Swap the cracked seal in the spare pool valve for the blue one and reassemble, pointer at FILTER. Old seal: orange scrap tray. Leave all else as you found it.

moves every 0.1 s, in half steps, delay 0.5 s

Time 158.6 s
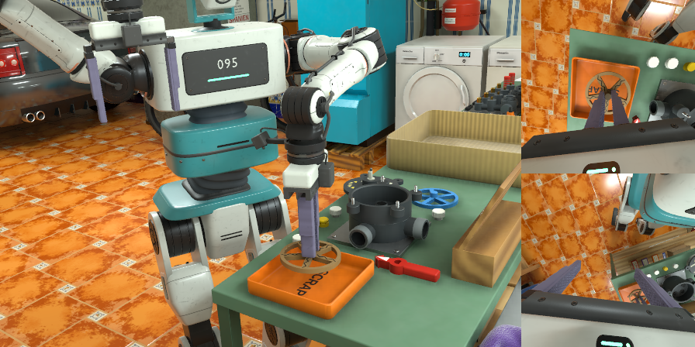C520 R437554501500600500592500539128e365491523 L512614465500600500534500594015e548536530

L500536500
L500530500
L500520500
L500510500
L500504500500500500523
hold
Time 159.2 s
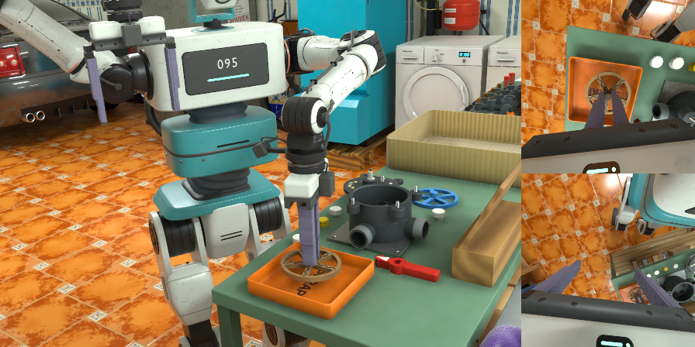C520 R436554501500600500592500539128e365491523 L512620465500600500534500594015e547539529

hold
hold
hold
L500500500
hold
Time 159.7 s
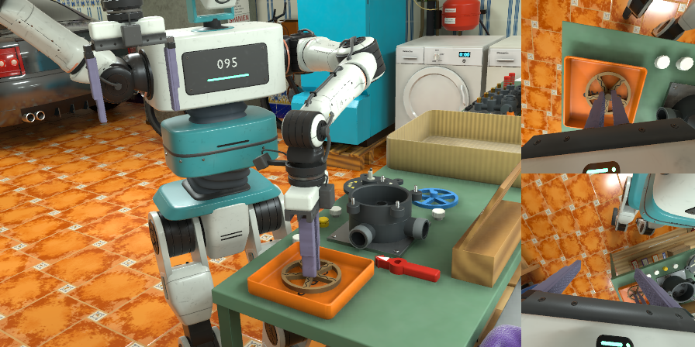C520 R436554501500600500592500539128e365491523 L512624465500600500534500594015e547541529

hold
L500476500
L501452502
L510432511
L522424520e532452519
L536430536e548448529
L549442550e566456541
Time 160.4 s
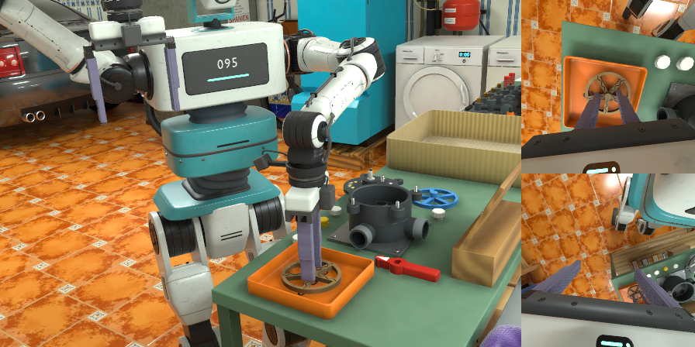C520 R437554501500600500592500539128e365491523 L512624465500600500534500594038e547541529

L563456561e577464553
L571466570e581470562
L576476575e580482568
L578484575e576488575
L577492577e569492577
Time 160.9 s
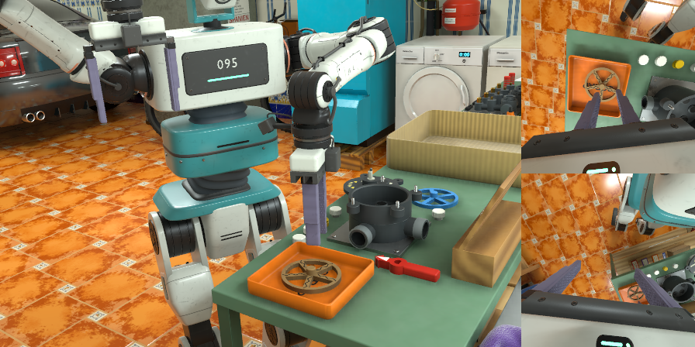C520 R436554501500600500592500539128e365492523 L518606471500600500534500594038e559528536

L577496577e564500580
L577500577e559504585
L578504575e552508588
L578504575e545512590
L575506577
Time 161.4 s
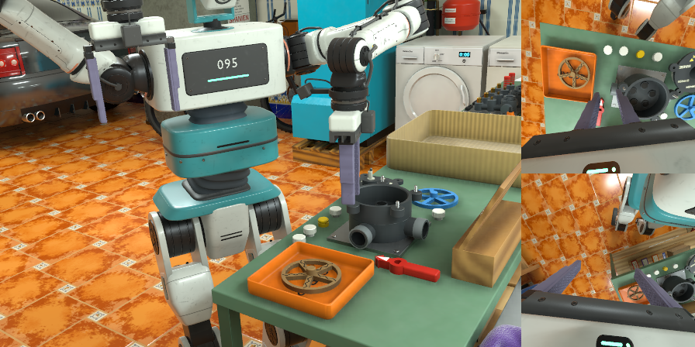C520 R437554501500600500592500539128e365492523 L538598491500600499534501594038e580522556

L576510575
L578514575
L576518575
L574524575
L572532572
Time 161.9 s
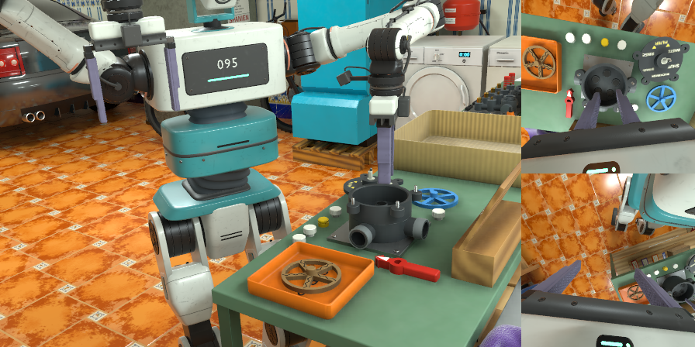C520 R437554501500600500592500539128e365491523 L557598510500600499534501594038e593524577

L568542567
L557552554
L542558539
L525552525
L510540509
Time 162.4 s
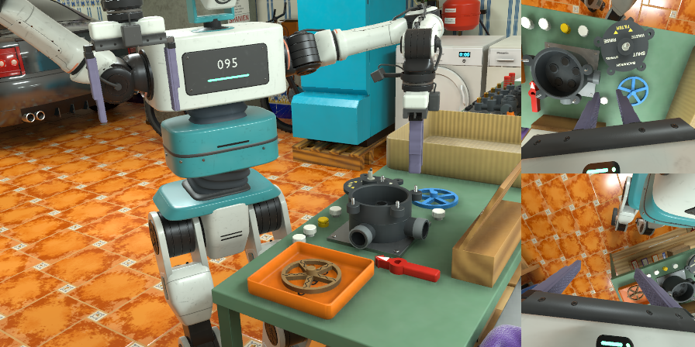C520 R436554501500600500592500539128e365491523 L580603533500600500534501594038e599535609

L502522500
L500506500
hold
hold
hold
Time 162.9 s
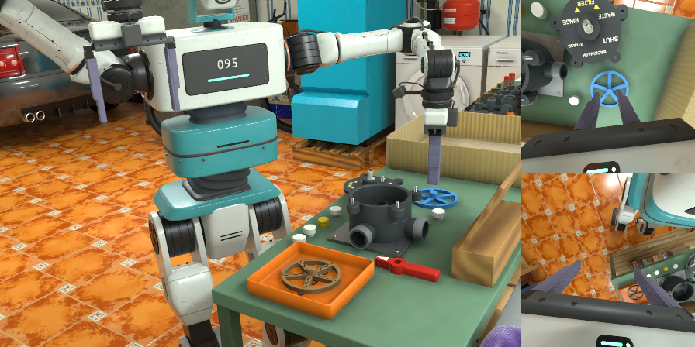C520 R437554501500600500592500539128e365491523 L592617545500600500534500594038e598542619

L500512500
L500524502
L500530502
L498528500
L500516500
L500504500
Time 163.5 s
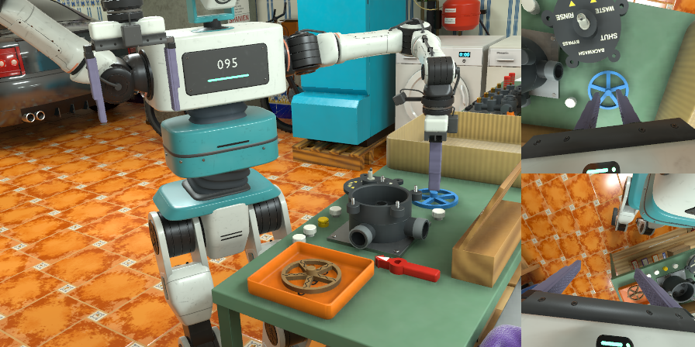C520 R436554501500600500592500539128e365491523 L592620545500600500534500594038e598542619

L500500500
L500500500500500500462
hold
hold
hold
